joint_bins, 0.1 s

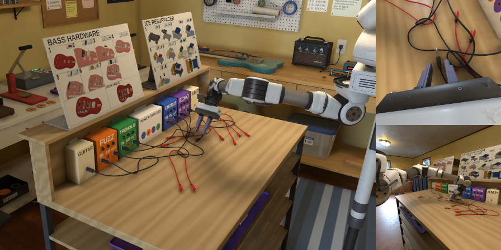R joints -35 102 107 88 104 100 -134, 818 75 897, 7 61 -79, 99 -10 0, 30. Torso joints 621. Base. Camera 113 1501 1600, 44 -81 -39, -87 -49 3

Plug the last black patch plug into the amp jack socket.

128 128 128 127 129 127 129 70 128 128 128 128
